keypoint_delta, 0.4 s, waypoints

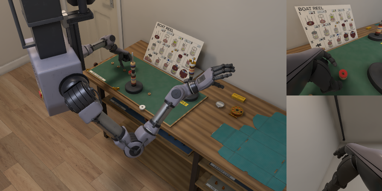R 361 874 1125, 98 18 8, 19 -98 -1, 96, tips 15 -12 123, 26 105 124, 5 106 125, -16 106 122, -40 102 103. L -134 1290 1810, 23 87 -44, -84 -5 -54, 28, tips 15 -16 124, 23 -76 126, 5 -43 74, -11 -40 66, -27 -37 59. Base. Camera 1369, -1 66 75, 100 1 0

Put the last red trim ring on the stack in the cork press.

R500500500i500500500r500500500 L519513486505501503497501499t500500500i500500500m500500500r500500500l500500500 B500500500
